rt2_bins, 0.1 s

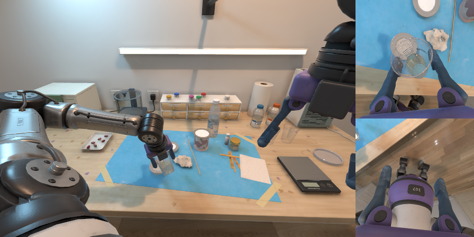R 371 67 353, 0 0 -100, 0 -100 0, 100. L 378 442 82, 33 21 -92, 91 -35 24, 61. Camera 102 66 520, 60 64 -48, 73 -69 0

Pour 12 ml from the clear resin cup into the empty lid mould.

0 128 128 128 128 128 128 0 127 124 128 123 129 129 106
